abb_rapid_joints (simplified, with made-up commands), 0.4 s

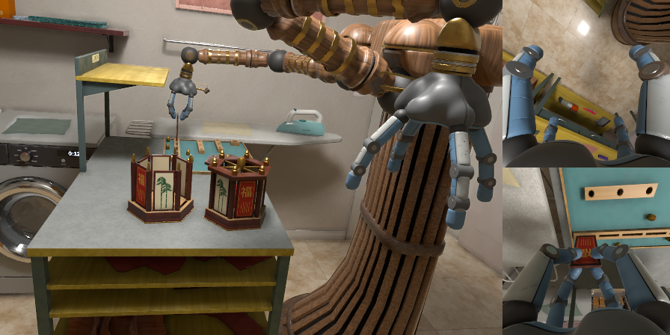R joints 63 90 -92 73 90 -80 -42, 778 -585 144, 14 2 -99, 60 79 10, 31, tips 0 -25 179, 26 0 179, 0 26 179, -26 0 178. L joints 10 110 75 126 -115 -90 -49, 201 654 341, 0 0 -100, 0 -100 0, 195, tips 0 110 179, 110 0 179, 0 -110 179, -110 0 179. Torso joints 328. Base. Camera 511 1218 544, -6 -94 -33, -99 2 10
T_ROB_R: MoveAbsJ [63.0,89.9,-92.3,72.9,90.3,-79.6,-42.4], v10, fine, tool0;
T_ROB_R: g_MoveTo 31.4;
T_ROB_R: Set_thumb [0.0,-25.2,179.0];
T_ROB_R: Set_index [25.5,-0.4,179.0];
T_ROB_R: Set_middle [-0.2,25.8,178.8];
T_ROB_R: Set_ring [-25.9,-0.4,178.3];
T_ROB_L: MoveAbsJ [10.5,110.2,75.1,126.0,-114.6,-89.9,-49.1], v10, fine, tool0;
T_ROB_L: g_MoveTo 195.4;
T_ROB_L: Set_thumb [0.0,109.8,178.8];
T_ROB_L: Set_index [109.8,0.0,178.8];
T_ROB_L: Set_middle [0.0,-109.8,178.8];
T_ROB_L: Set_ring [-109.8,0.0,178.8];
Set_torso [327.6];
Set_base [0.0,0.0,0.0];

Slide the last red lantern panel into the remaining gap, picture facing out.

T_ROB_R: MoveAbsJ [62.8,89.9,-92.2,73.0,90.2,-79.6,-42.2], v10, fine, tool0;
T_ROB_R: g_MoveTo 29.7;
T_ROB_R: Set_thumb [0.0,-22.6,179.0];
T_ROB_R: Set_index [23.0,-0.5,179.0];
T_ROB_R: Set_middle [-0.2,23.8,178.8];
T_ROB_R: Set_ring [-24.3,-0.4,178.8];
Set_base [-0.1,0.0,0.0];
